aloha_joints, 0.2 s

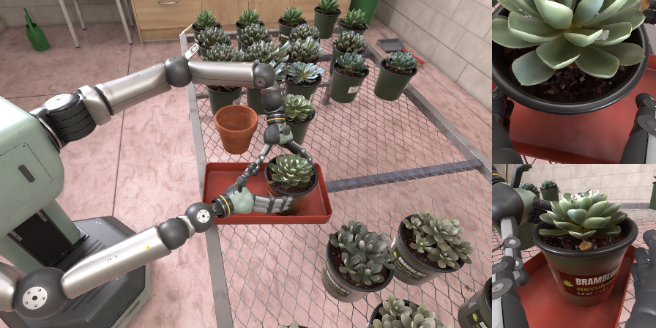R joints 66 -21 -73 52 -9 -5 147, 604 457 130, 37 92 -10, 93 -37 -1, 126, tips 0 -83 141, 23 85 140, 0 80 143, -23 80 143. L joints 102 78 -96 64 -67 42 131, 598 545 102, 52 -56 -64, -73 -68 0, 126, tips 0 86 139, 23 -95 133, 0 -84 140, -23 -84 140. Torso joints 377. Camera 816 -37 801, -35 57 -74, 84 55 3
[1.787, 1.354, -1.677, 1.118, -1.162, 0.726, 2.279, 1.00, 0.000, 0.086, 0.139, 0.023, -0.095, 0.133, 0.000, -0.084, 0.140, -0.023, -0.084, 0.140, 1.150, -0.361, -1.269, 0.907, -0.160, -0.095, 2.564, 1.00, 0.000, -0.083, 0.141, 0.023, 0.085, 0.140, 0.000, 0.080, 0.143, -0.023, 0.080, 0.143, 0.377]

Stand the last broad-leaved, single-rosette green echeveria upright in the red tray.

[1.788, 1.353, -1.677, 1.116, -1.166, 0.727, 2.279, 1.00, 0.000, 0.087, 0.138, 0.023, -0.094, 0.134, 0.000, -0.084, 0.141, -0.023, -0.084, 0.140, 1.150, -0.362, -1.271, 0.906, -0.158, -0.097, 2.562, 1.00, 0.000, -0.082, 0.142, 0.023, 0.082, 0.142, 0.000, 0.080, 0.143, -0.023, 0.080, 0.143, 0.377]
